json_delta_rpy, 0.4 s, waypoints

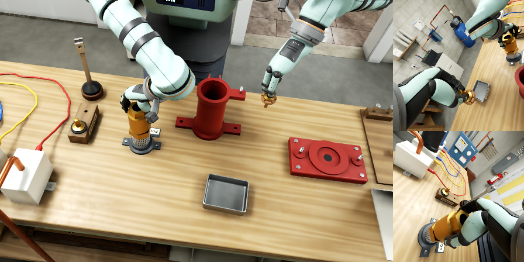R 550 -46 139, 0 0 -100, -41 -91 0, 53, tips 11 6 104, 18 73 105, 3 72 105. L 551 253 302, 0 0 -100, -88 48 0, 6, tips 13 -30 104, 18 -49 105, 3 -47 105. Base. Camera 1055 132 803, -59 -3 -81, -14 99 7

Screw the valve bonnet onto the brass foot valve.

{"right": {"position": {"x": -0.6, "y": -0.2, "z": 0.6}, "rotation": {"roll": 0.0, "pitch": 0.2, "yaw": 47.7}, "grip": 0.70, "thumb": {"thumb_x": 1.0, "thumb_y": -2.0, "thumb_z": 0.0}, "index": {"index_x": 0.0, "index_y": 1.0, "index_z": 0.0}, "middle": {"middle_x": 0.0, "middle_y": 2.0, "middle_z": 0.0}}, "left": {"position": {"x": -0.2, "y": -0.2, "z": 0.4}, "grip": 0.00, "thumb": {"thumb_x": 0.2, "thumb_y": -7.2, "thumb_z": -1.8}, "index": {"index_x": -0.8, "index_y": 5.0, "index_z": -2.1}, "middle": {"middle_x": -0.1, "middle_y": 3.7, "middle_z": -1.9}}, "base": {"forward": -0.1, "left": -0.1, "turn_left": 0.0}}
